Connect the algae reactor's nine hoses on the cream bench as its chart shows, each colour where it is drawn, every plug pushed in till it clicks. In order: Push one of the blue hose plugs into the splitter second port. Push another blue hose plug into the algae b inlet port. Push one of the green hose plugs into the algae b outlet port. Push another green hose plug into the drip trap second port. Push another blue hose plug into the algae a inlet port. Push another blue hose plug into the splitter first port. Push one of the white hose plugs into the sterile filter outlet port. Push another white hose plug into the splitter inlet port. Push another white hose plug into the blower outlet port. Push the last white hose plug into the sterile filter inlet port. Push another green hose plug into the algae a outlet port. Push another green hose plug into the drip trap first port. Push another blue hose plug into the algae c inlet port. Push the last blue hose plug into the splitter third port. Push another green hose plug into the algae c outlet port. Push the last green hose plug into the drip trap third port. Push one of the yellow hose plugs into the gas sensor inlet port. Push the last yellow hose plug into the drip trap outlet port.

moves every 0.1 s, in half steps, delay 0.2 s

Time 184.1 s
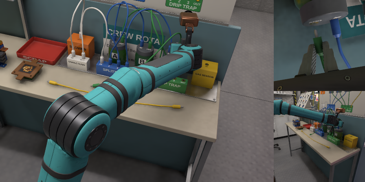C541 R555666525501537593400500501014

R499516498502500499500
R499518498
R499518498
R496520498
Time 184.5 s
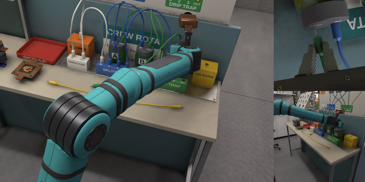C541 R555668525502536593400500502014

R497522500500500500500
R499522498
R499520498
hold
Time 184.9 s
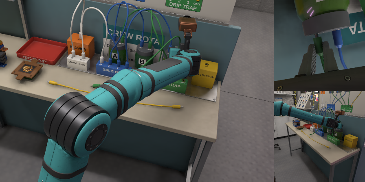C541 R555671525502535594400500502014

hold
R497502500
R497496500
hold
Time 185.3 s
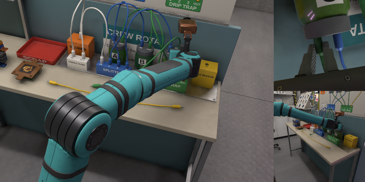C541 R555672525502534594400500502014

hold
hold
R499494498500500500515
R499494498500500500506
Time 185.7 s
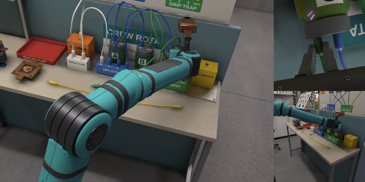C541 R555672525502536593400500502014

hold
hold
R497496495
R498492487
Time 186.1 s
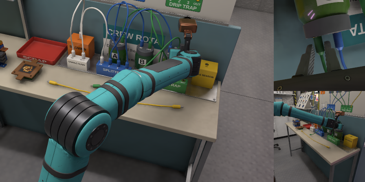C541 R555672525502536593400500502020

R497484471
R496474449
R496464425
R496458403
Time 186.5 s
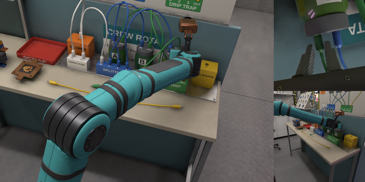C541 R555670521502536593400500502020

R491456392497502500500
R482462391494504499500
R464474399488508501500
R444492412480514502500
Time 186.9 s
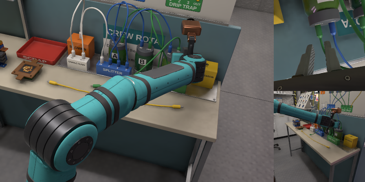C541 R554664505502536593400500503020

R425510431471518503503
R412522447465522502500
R413526459466524504500
R416524466467524506500
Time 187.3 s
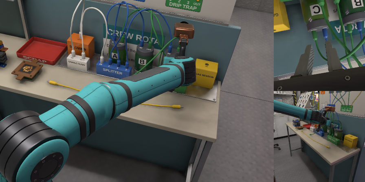C541 R542664490511550586401500513023

R423518470470524506500
R427512475473526507500
R429508479476528507500
R427508480476528507500
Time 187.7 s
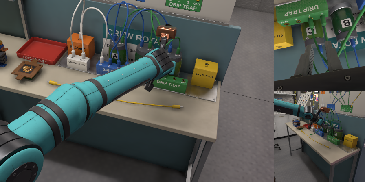C541 R528668484521565573404500527023

R424510478474530511500
R418512477472534512500
R415518479471542515500
R418528487473548517500
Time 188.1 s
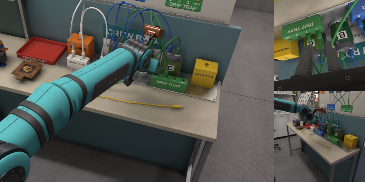C541 R515670481528577558410500544023

R424540497475554520500
R432550511478560520500
R434554524479564522500
R430554532482566523500
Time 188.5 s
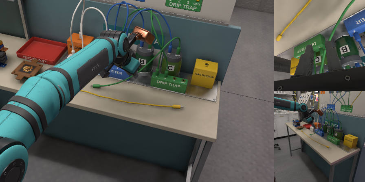C541 R503675479533586538425500567023

R423550539486568525500
R415544539488568525500
R412540542491568526500
R410538543492568527500
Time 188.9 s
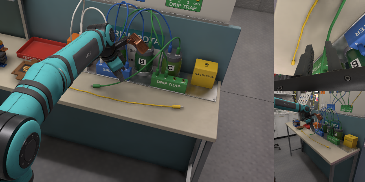C541 R488686486531594513463499593023

R410538543495568528500
R413540543498566528500
R421540538501558526500
R438540531503548522500
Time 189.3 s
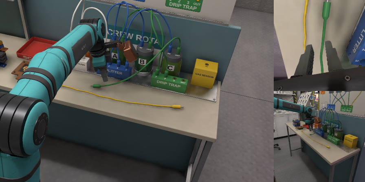C541 R475692493520598501499500600023

R458534520504534517500
R478528510502522510500
R492516503
hold
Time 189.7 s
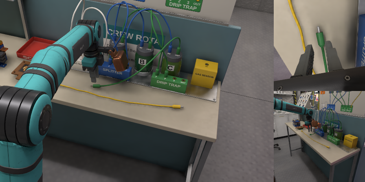C541 R464699498508600498527500596023

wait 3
R500498497
R502498496
R504498495
hold
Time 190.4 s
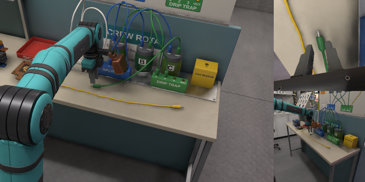C541 R464701499507600498529500596023

hold
hold
R503508498501500502500
R507518495
R511530495501498502500
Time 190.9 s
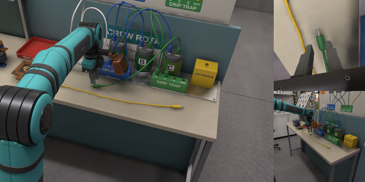C541 R464701498507600498529500596023

R513536494
R510532493
R508524494
hold
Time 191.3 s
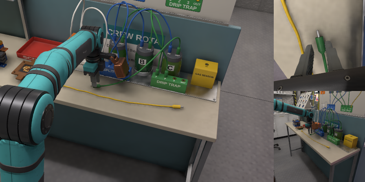C541 R466706498506600498528500596023

R503504498
hold
R502498499501500502477
hold
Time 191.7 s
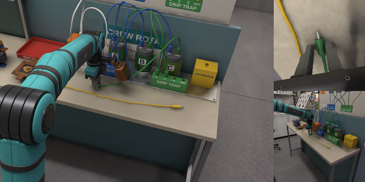C541 R467709497506600498528500596023

hold
R500498497500500500500
hold
hold
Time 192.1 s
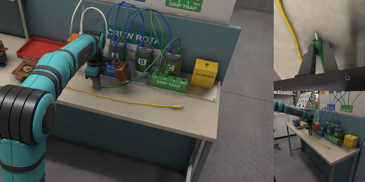C541 R467709498505600499528500596014

R499490498
R500482497500498500500
R506468491499492498500
R517460483498484497500
R534454469498468494500
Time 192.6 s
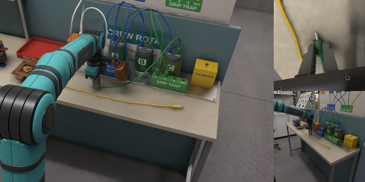C541 R467708498505600499528500596014

R554454458499454491500
R569456445501440487500
R577460439502434486500
R584462434502430486500
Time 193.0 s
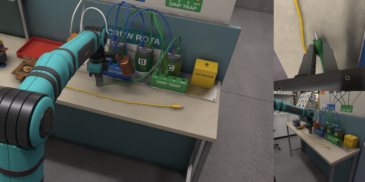C541 R472701493509600499511500599014

R585464436504430485500
R586466438506430484500
R583466440509430484500
R582466446509430484500
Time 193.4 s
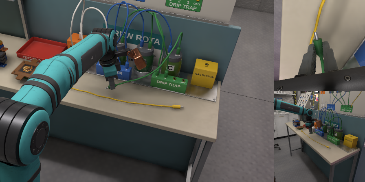C541 R488694482516598507465500594014

R581470451511430485500
R579470460514434485500
R576474462515436487500
R572474467518440487500
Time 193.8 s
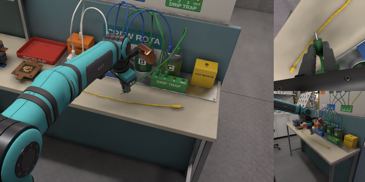C541 R500689473520596518432500574014

R571476472519442489500
R574478487524448488500
R577480502529452489500
R579484523535458490500
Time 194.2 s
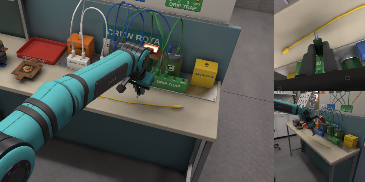C541 R514685468516592535410500543014

R580486534538464491500
R579490543541468493500
R574490543544472494500
R566490542547472497500
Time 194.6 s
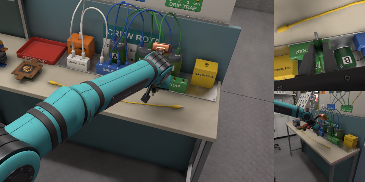C541 R529683472508581558401499515014

R561490543548474498500
R560490544552472501500
R560492548553472502500
R556494556554472504500
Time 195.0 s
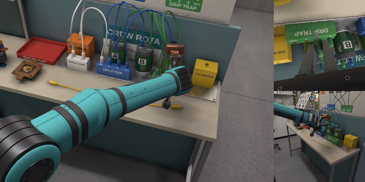C541 R540681478499565576400499500014

R550498565552474508500
R534502574543478506500
R515510577531484505500
R497514573517490503500
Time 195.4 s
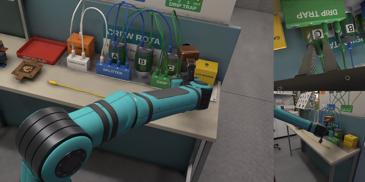C541 R551681488484538591401500483014

R487518562
R486514544
R489510527
hold
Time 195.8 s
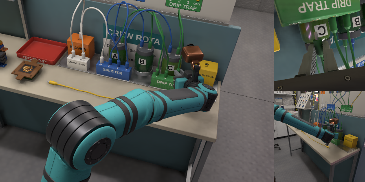C541 R553683501477525594403500476014

hold
hold
hold
hold
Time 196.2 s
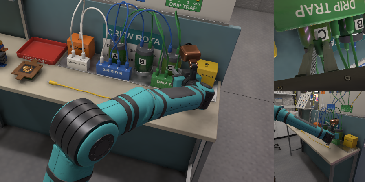C541 R552685504477525594403500476014

R496496501
R494496502
R494496502
hold
